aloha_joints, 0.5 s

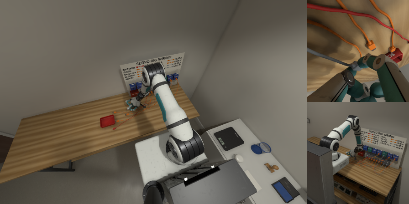R joints -4 65 91 -112 -45 35, 596 207 51, 0 65 -76, -1 76 65, 36, tips 0 28 100, 12 -4 146, 16 20 108, -15 18 106, -11 -2 144. Torso joints 875. Camera 12 164 949, 53 -19 -83, -33 -95 0
[-0.078, 1.133, 1.590, -1.953, -0.782, 0.608, 0.23, 0.000, 0.028, 0.100, 0.012, -0.004, 0.146, 0.016, 0.020, 0.108, -0.015, 0.018, 0.106, -0.011, -0.002, 0.144, 0.875]

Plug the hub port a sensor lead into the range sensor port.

[-0.007, 0.840, 1.904, -1.626, -0.642, 0.619, 0.23, 0.000, 0.028, 0.100, 0.004, -0.003, 0.141, 0.016, 0.021, 0.107, -0.015, 0.019, 0.107, -0.003, -0.002, 0.140, 0.875]
